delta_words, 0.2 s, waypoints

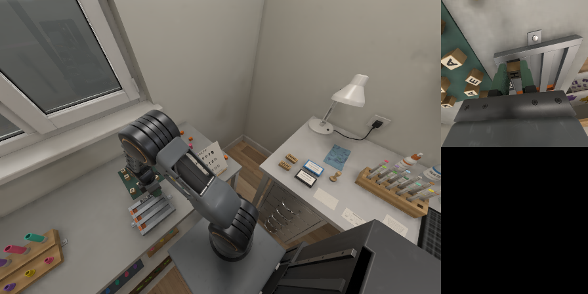R -314 697 325, 8 99 -9, 68 -12 -72, 23. Base. Camera 742, 0 75 66, 100 0 0

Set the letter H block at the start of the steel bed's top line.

R down 5 away 1 tipaway 1 tipleft 1 close 4 B501500500
